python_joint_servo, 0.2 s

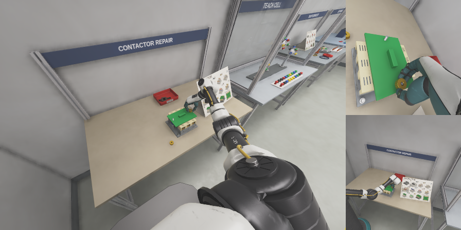R joints 39 40 57 64 -86 -66, 520 -482 120, 0 0 -100, 68 74 0, 20, tips 14 29 124, 24 64 125, 6 65 125, -10 43 56, -22 42 50. Torso joints 455. Base. Head -32 46. Camera 61 -49 708, 59 -36 -72, -52 -85 0
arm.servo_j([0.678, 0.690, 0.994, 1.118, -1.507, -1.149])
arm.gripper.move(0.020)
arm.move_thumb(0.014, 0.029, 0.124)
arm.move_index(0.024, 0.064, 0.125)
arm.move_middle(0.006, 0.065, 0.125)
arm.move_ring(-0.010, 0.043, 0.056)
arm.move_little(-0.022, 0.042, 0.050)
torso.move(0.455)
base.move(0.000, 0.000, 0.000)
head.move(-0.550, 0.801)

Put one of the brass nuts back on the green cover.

arm.servo_j([0.602, 0.710, 1.097, 1.123, -1.438, -0.999])
arm.gripper.move(0.005)
arm.move_thumb(0.016, 0.047, 0.118)
arm.move_index(0.023, 0.056, 0.123)
arm.move_middle(0.006, 0.056, 0.122)
arm.move_ring(-0.011, 0.044, 0.055)
arm.move_little(-0.021, 0.041, 0.051)
